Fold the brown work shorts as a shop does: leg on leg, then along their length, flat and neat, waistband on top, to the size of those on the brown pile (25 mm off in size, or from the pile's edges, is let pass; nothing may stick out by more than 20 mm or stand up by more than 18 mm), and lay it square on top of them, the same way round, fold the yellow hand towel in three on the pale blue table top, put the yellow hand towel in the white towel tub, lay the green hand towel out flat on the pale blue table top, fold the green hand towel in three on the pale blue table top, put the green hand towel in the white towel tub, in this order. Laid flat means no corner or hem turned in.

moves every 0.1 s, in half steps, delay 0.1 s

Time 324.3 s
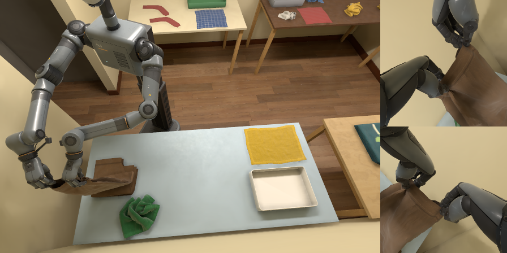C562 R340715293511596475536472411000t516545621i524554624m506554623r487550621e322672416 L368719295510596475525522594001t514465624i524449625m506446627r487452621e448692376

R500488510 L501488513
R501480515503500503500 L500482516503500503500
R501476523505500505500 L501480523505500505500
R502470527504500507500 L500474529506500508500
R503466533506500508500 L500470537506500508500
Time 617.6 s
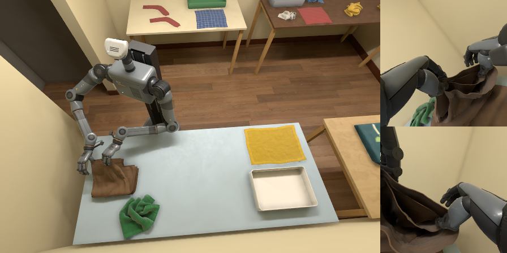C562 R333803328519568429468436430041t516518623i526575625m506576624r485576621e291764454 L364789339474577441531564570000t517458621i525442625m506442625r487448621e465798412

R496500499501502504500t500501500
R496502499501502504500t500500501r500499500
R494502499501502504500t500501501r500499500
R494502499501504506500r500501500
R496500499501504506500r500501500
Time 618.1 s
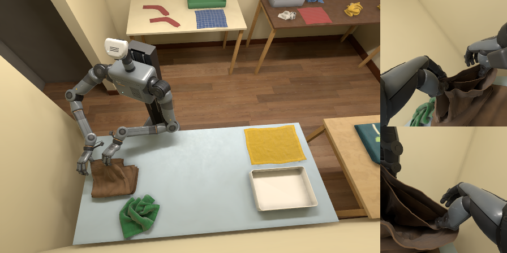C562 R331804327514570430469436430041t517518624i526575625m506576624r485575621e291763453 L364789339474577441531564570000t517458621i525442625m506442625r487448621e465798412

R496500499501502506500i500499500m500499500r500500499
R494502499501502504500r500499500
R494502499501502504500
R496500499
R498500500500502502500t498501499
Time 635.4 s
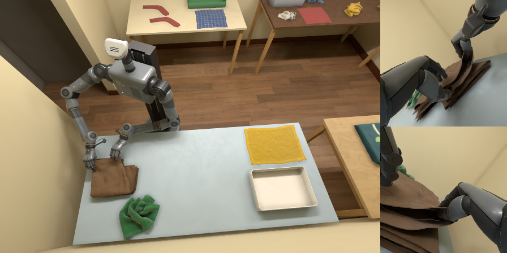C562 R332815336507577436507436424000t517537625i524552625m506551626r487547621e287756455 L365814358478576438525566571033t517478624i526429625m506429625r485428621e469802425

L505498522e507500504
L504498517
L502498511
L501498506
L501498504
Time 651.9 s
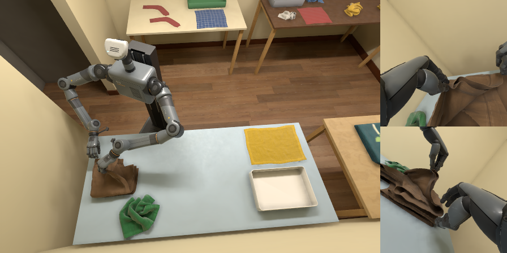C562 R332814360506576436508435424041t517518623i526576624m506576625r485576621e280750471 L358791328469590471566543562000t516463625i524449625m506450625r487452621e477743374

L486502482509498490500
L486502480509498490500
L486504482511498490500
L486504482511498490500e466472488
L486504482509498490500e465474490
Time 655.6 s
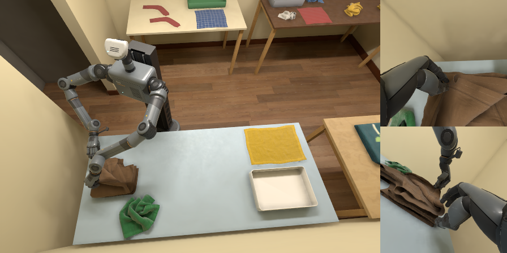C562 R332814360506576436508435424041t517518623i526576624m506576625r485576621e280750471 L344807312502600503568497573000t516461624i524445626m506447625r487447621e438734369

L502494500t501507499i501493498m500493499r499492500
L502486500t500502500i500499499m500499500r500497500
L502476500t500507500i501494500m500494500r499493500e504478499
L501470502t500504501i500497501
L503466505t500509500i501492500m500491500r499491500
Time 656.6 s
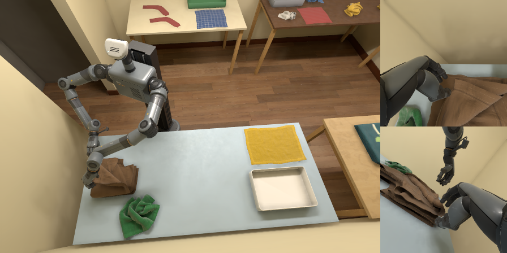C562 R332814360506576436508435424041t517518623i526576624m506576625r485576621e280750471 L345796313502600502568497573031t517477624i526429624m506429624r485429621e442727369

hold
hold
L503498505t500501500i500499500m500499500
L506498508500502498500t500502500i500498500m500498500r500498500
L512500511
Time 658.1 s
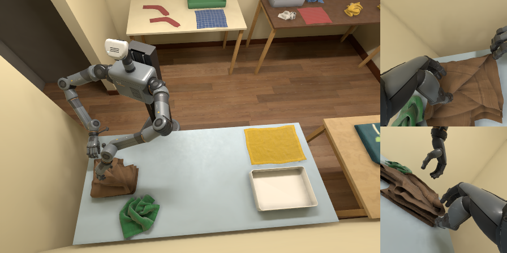C562 R332814360506576436508435424041t517518623i526576624m506576625r485576621e280750471 L365797329503600502575496566053t516488624i527419624m506418625r484418621e465723370

L539504527500506500500t500502500i500498500m500498500r500498500
L537506525502506499500t500506500i501494500m500494500r499494500
L536510523502508499500t500502500i500498500m500498500r500498500
L536518523502508499500t500507500i501494500m500494500r499494500
L536522523503506497500t500502500i500498500m500498500r500498500
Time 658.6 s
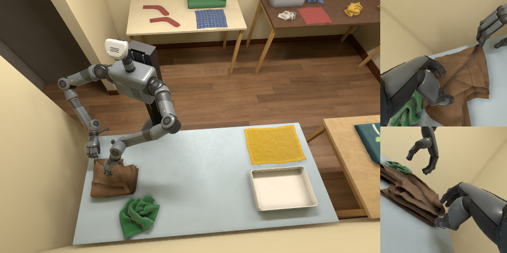C562 R332814360506576436508435424041t517518623i526576624m506576625r485576621e280751471 L375799335504600503579495561064t516494624i527413624m506413625r484412621e476722373

L534526520503506497500t501507500i501494500m500493500r499494500
L531528515502506499500t501502500i500498500m500498500r500498500
L526524512502506499500t500506500i501494500m500494500r499494500
L520520511t500503500i500498500m500498500r500498500
L513514507500502498500t500504500i500496500m500496500r500496500
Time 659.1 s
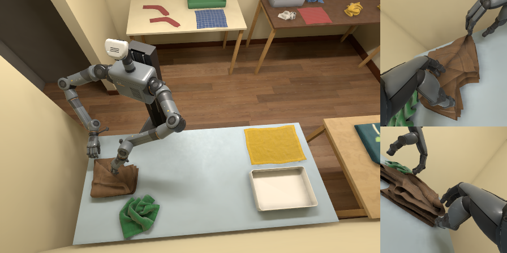C562 R332814360506576436508435424041t517518623i526576624m506576625r485576621e280751471 L383806340506600504582493557079t517501624i528406625m506406625r483406621e482724375

L507508504500502500500
hold
hold
hold
L500504500
L500510500e495496497
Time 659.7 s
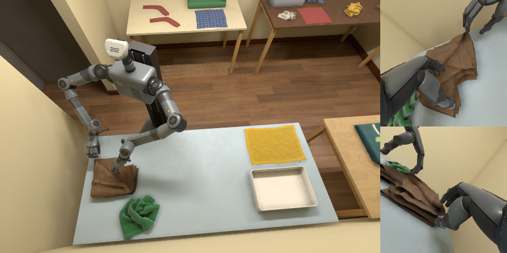C562 R332814360506576436508435424041t517518623i526576624m506576625r485576621e280751471 L384807340506600504582493556083t517503624i528404625m506404625r483404621e482724375

L500516500e493502496
L498522500
L498526500
L497522497
L499524498
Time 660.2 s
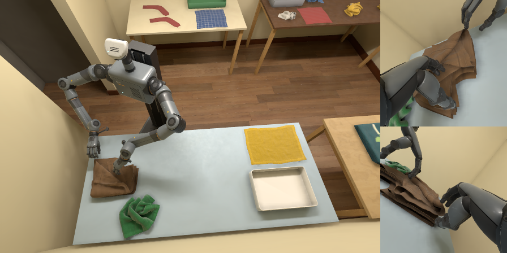C562 R332814360506576436508435424041t517518623i526576624m506576625r485576621e280750471 L383812340506600504582493556083t517503624i528404625m506404625r483404621e481727374

L498524500
L498518500
L500512500
hold
hold
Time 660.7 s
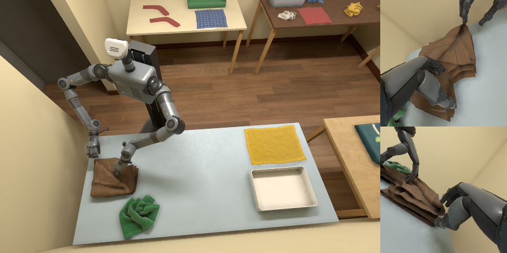C562 R332814360506576436508435424041t517518623i526576624m506576625r485576621e280750471 L383817340506600504582493557083t517503624i528404625m506404625r483404621e480730374

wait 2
L500502500
L500504500m500499500
L500504500
L500506500
hold
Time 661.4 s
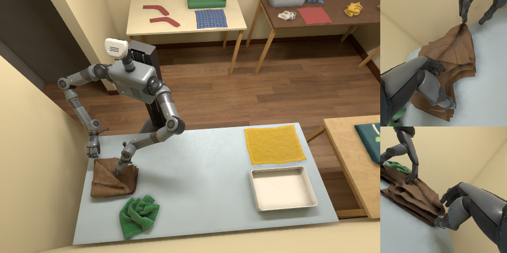C562 R332814360506576436508435424041t517518623i526576624m506576625r485576621e280750471 L383818340506600504582493557083t517503624i528404625m506403625r483404621e480730374

L500504500
hold
L502504500
L502504500
L500504500
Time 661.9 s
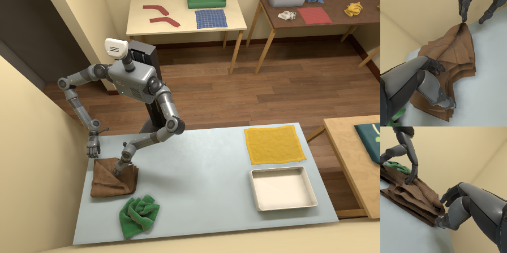C562 R332814360506576436508435424041t517518623i526576624m506576625r485576621e280750471 L383818340505600504582493556083t517503624i528404625m506403625r483404621e480731374

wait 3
L502502500
L504504501
L505504503
L505504503
L510504502i500501501
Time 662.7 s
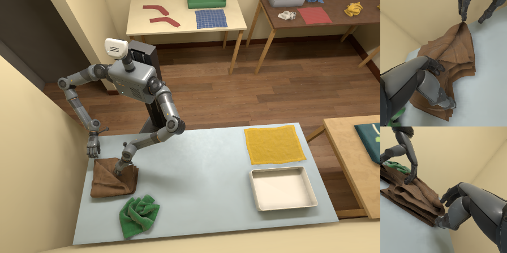C562 R332814360506576436508435424041t517518623i526576624m506576625r485576621e280750471 L383819340505600504582493556084t517503624i528403624m506402625r483403621e480731374

L512504503m500501500
L512504503
L511504505m500503500
L513506505i500503500
L514506503501498496500i500504500
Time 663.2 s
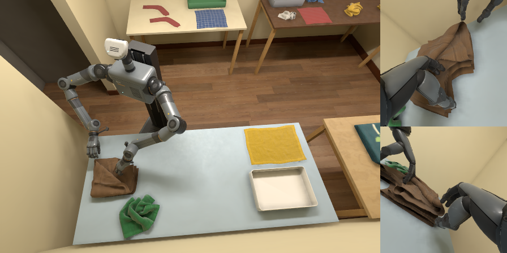C562 R332814360506576436508435424041t517518623i526576624m506576625r485576621e280750471 L386819341505600504582494556085t517503624i528402625m506401624r483403621e483731375

L514504503m500503500
L511502505m500504500
L511504505i500503501
L510504502
L508504502
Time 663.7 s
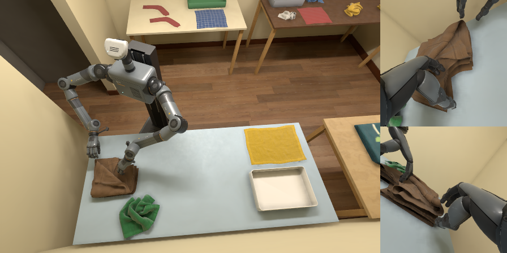C562 R332814360506576436508435424041t517518623i526576624m506576625r485576621e280750471 L388819342506600504582493557084t517503624i528403625m506402624r483403621e484730376

L508504502m500504501
L506504501
Li500503500
L504506501
Lm500504500
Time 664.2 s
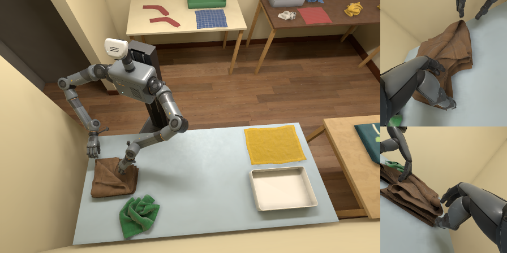C562 R332814360506576436508435424041t517518623i526576624m506576625r485576621e280750471 L389819342506600504582493557083t517503624i528404625m506403625r483403621e485731376

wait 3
Lm500504500
Li500501500
hold
L500500500500500500500
L500498500
L504496501
L504488501
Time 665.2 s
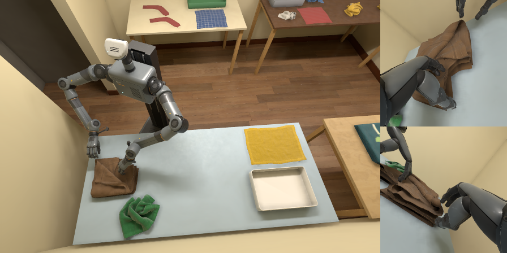C562 R332814360506576436508435424041t517518623i526576624m506576625r485576621e280750471 L389819342506600503582493557082t517503624i528404625m506405624r483403621e485730376

L502480500t500499500i500502500r500501500
L502476500m500501500
L501476502i500502500m500502500r500502500
L503476505t500498500i500502500m500501500r500505500
L509476506t500494501i500504501m500502500r501508500
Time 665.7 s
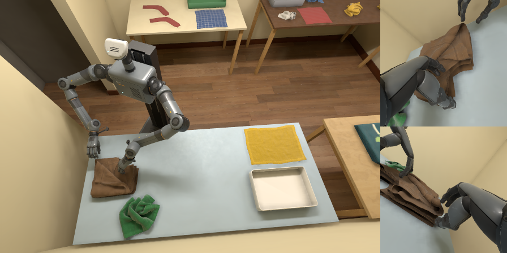C562 R332814360506576436508435424041t517518623i526576624m506576625r485576621e280750471 L390814342506600504582493557079t517502624i528407625m506407625r483405621e487727377

L515478508t500497500i500501500m500501500r500502500
L518480510t500495500i500503500m500502500
L514486509502500500500t500502500i500499500m500501500r500498500
L511490507t500501500i500499500
Li500499500
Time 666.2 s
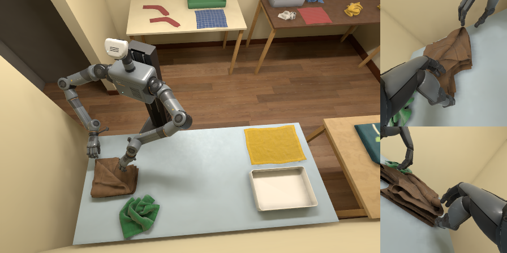C562 R332814360506576436508435424041t517518623i526576624m506576625r485576621e280750471 L393809344506600504582493557073t517498624i528409625m506409625r483408621e491724380

hold
L500500500
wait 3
L496500499500502500500
L493500496500504500500t500496500i500503500m500501500
L491498496500506500500t500500499i500499500m500499500
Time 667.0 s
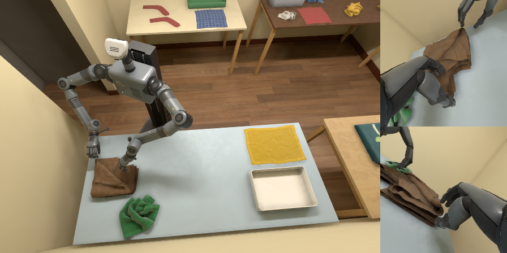C562 R332814360506576436508435424041t517518623i526576624m506576625r485576621e280750471 L393809344506600504583493556072t517497624i528409625m506409625r483408621e490723380

L487498495500508500500i500499500m500499500
L483498494500512500500t500503500i500498500r500499500
L481498492502514500500
L479496491502514500500i500499500m500499500r500499500
L479496491502516500500
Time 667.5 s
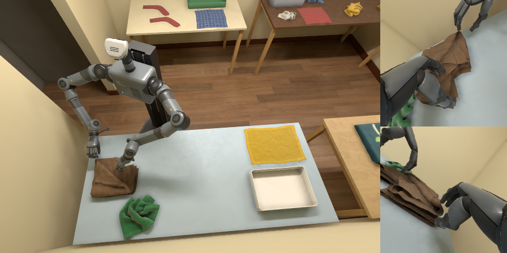C562 R332814360506576436508435424041t517518623i526576624m506576625r485576621e280750471 L388808342506600505588492546075t517499624i528408625m506408625r483408621e486722377

L479498491502518500500t500501500i500499500m500499500r500499500
L479498491500518500500m500499500e472490487
L481498492500518500500i500499500m500499500r500499500e476486490
L483496492502518500500r500499500
L487498495502518500500t500501500i500499500m500499500r500499500
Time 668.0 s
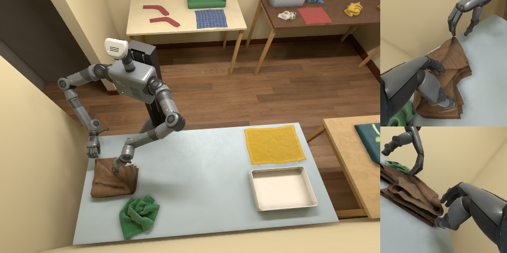C562 R332814360506576436508435424041t517518623i526576624m506576625r485576621e280750471 L383808340507600505595492530077t517500624i528407625m506407625r483406621e479720374

L487498493502518500500r500499500
L489500493502518500500t500501500i500499500m500499500r500499500
L489498495500518500500m500499500
L491500496500518500500t500501500i500499500m500499500r500499500
L491498496502518500500i500499500m500499500
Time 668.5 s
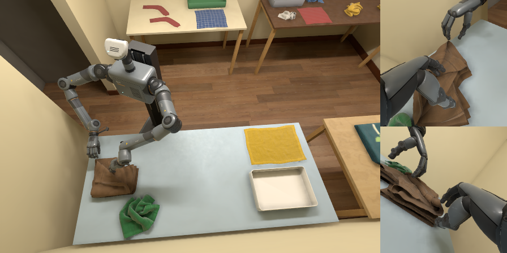C562 R332814360506576436508435424041t517518623i526576624m506576625r485576621e280750471 L380808339507600505599492513079t517501624i528406625m506405625r483405621e475722372

L495500497502516500500t500501500i500499500m500499500r500499500
L497500497502518500500i500499500m500499500r500499500e487506495
L496500499502518500500t500501500i500499500m500499500r500499500
L496498499502518500500m500499500r500499500
L498502500502516500500
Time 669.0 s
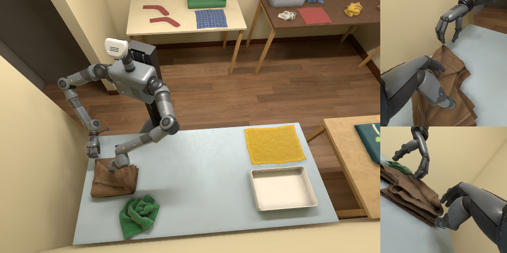C562 R332814360506576436508435424041t517518623i526576624m506576625r485576621e280750471 L379807338508600505600492496082t516503624i528404625m506404625r483404621e472724371

L500516500500510500500
L502530500500504500500
L504536501
L506536499
L508528500
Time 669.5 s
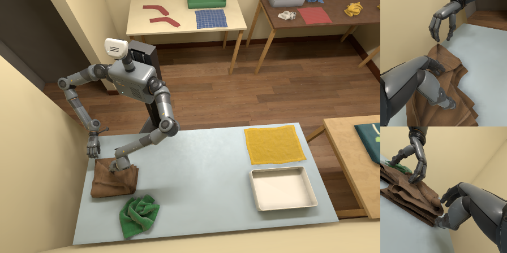C562 R332814360506576436508435424041t517518623i526576624m506576625r485576621e280750471 L379815338508600506599493491083t516503624i528404625m506404625r483404621e470729370

L508522500
L506514499
L504508501
hold
L502502500
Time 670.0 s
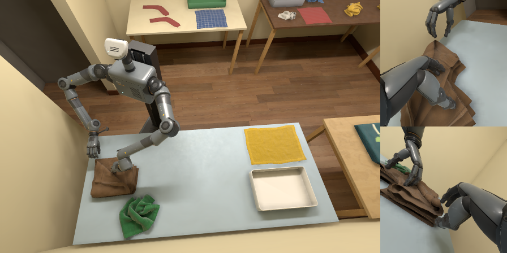C562 R332814360506576436508435424041t517518623i526576624m506576625r485576621e280750471 L381818338508600506599493491083t516503624i528404625m506403625r483404621e471731371

hold
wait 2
L500506500
L502512500
L502512500
L502510500i500500499
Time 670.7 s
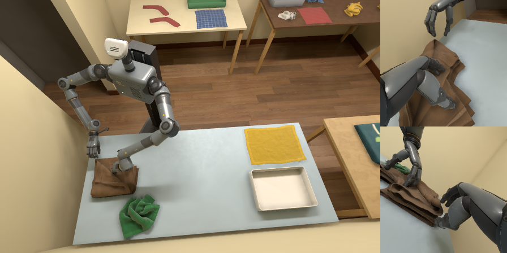C562 R332814360506576436508435424041t517518623i526576624m506576625r485576621e280750471 L381820338507600506599493491083t516503624i528403625m506403624r483404621e471732371

L501510502
L501512502
L501514502
L502514500i500501501
L502514500
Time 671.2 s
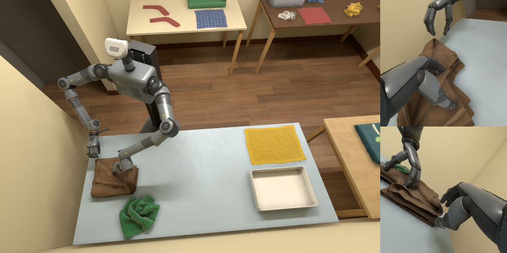C562 R332814361506576436508435424041t517518623i526576624m506576625r485576621e280750471 L381821338507600505599494491084t517503624i528403624m506403624r483404621e471733371

L503514503m500501501
L503516503i500502501
L503518503r500499500
L503518503
Lt501500500
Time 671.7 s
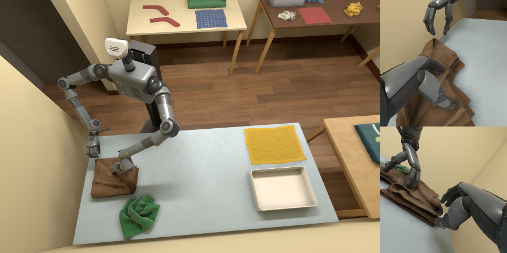C562 R332814361506576436508435424041t517518623i526576624m506576625r485576621e280750471 L381821338506600505599495491084t517503624i528403625m506403624r483403621e471734371

Li500502500m500502501
hold
Lt500499500
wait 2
L502504500500500498500i500501500
L504504501501502494500
L503498503t499499500
L501484502
